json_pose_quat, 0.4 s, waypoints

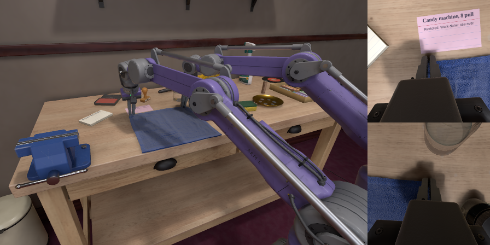R 705 16 897, 37 -6 -93, -16 -99 0, 3. L 748 277 897, 37 -6 -93, -15 -99 0, 4. Camera -99 538 1307, 74 -48 -47, -54 -84 1
{"right": {"position": [0.705, 0.016, 0.897], "rotation": [0.014, 0.978, -0.077, 0.193], "gripper": 0.003}, "left": {"position": [0.748, 0.277, 0.897], "rotation": [0.015, 0.979, -0.075, 0.190], "gripper": 0.004}}

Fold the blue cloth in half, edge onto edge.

{"right": {"position": [0.703, 0.016, 0.896], "rotation": [0.017, 0.979, -0.077, 0.190], "gripper": 0.004}, "left": {"position": [0.746, 0.278, 0.896], "rotation": [0.014, 0.979, -0.075, 0.188], "gripper": 0.006}}
